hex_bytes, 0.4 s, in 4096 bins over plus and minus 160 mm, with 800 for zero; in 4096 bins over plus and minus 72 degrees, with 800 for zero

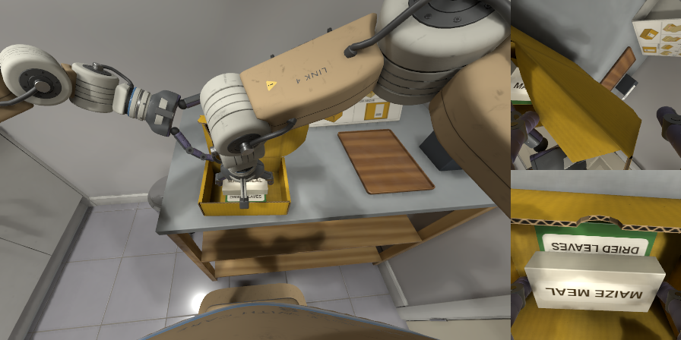R -28 436 301, -1 94 34, -100 0 -3, 119, tips 0 -69 146, 0 66 147. L -90 310 360, 85 51 10, 33 -68 66, 116, tips 0 68 145, 0 -65 147. Base. Head -5 52. Camera 1303, 0 79 62, 100 0 0

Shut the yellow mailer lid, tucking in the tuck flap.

8008008008008008000008007C47FE8008567FE8D57137118008064810008008A277F80077F791800800800800800
